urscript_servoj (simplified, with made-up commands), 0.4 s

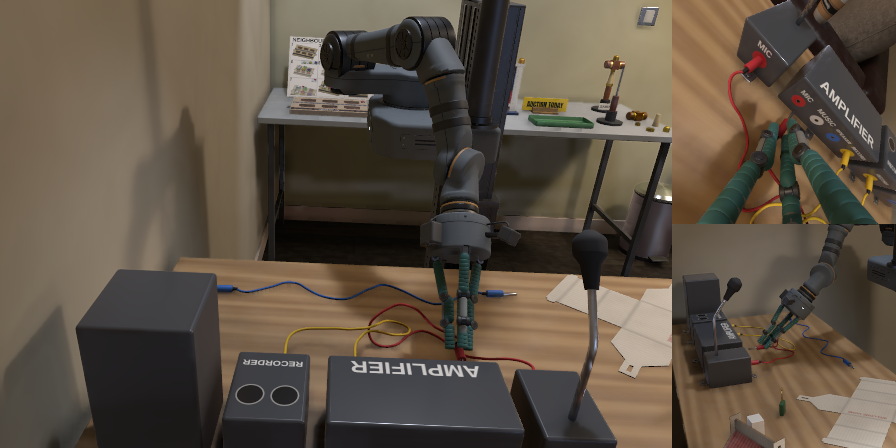R joints -10 -107 71 81 67 -27 61, 25 608 66, 3 69 -72, 2 72 70, 16. Torso joints 788. Base. Camera 234 1310 588, -1 -91 -43, -100 -1 5
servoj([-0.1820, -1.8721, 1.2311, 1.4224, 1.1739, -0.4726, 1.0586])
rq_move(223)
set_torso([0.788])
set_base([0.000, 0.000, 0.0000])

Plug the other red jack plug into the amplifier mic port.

servoj([-0.2081, -1.8395, 1.2634, 1.3815, 1.1692, -0.4657, 1.0562])
rq_move(255)
